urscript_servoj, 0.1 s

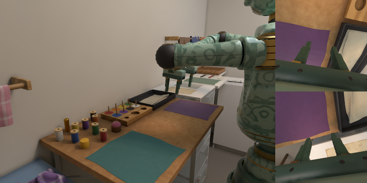R joints 109 30 -108 105 -114 89 -43, 478 -118 977, 8 0 -100, 100 -1 8, 50. L joints 94 27 -89 104 -132 108 132, 472 79 977, 9 -1 -100, 100 -2 9, 50. Torso joints 322. Base. Camera 48 960 1238, 58 -77 -26, -80 -60 -1
servoj([1.9089, 0.5294, -1.8808, 1.8288, -1.9873, 1.5585, -0.7471]) # right
rq_move(138) # right
servoj([1.6463, 0.4625, -1.5534, 1.8066, -2.3114, 1.8785, 2.2959]) # left
rq_move(138) # left
set_torso([0.322])
set_base([0.000, 0.000, 0.0000])

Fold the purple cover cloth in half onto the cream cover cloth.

servoj([1.9066, 0.5617, -1.8785, 1.9261, -1.9825, 1.5733, -0.6938]) # right
rq_move(133) # right
servoj([1.6306, 0.4715, -1.5490, 1.8906, -2.3007, 1.9111, 2.3530]) # left
rq_move(133) # left
